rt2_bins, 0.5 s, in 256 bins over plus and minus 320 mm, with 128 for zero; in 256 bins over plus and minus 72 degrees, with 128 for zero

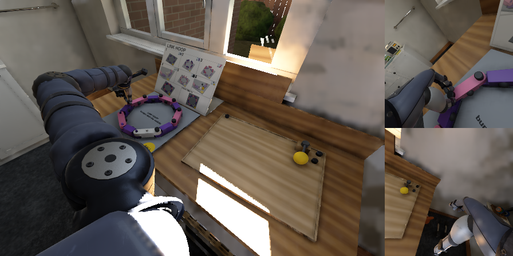R 500 -97 1061, 0 0 -100, 100 0 0, 96, tips 15 -12 123, 21 106 124, 4 106 125, -13 107 122, -28 104 102. L 230 877 791, 0 0 -100, 7 -100 0, 14, tips 15 -31 124, 24 -59 125, 6 -62 125, -10 -42 56, -22 -41 51. Head 56 43. Camera 97 69 1284, 41 60 -69, 83 -56 0

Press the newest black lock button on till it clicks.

0 128 128 128 128 128 128 0 128 128 128 128 128 128 128 128 128 128 128 128 128 128 128 128 128 128 128 128 128 207 128 133 129 128 125 129 128 125 129 128 128 128 128 127 128 128 128
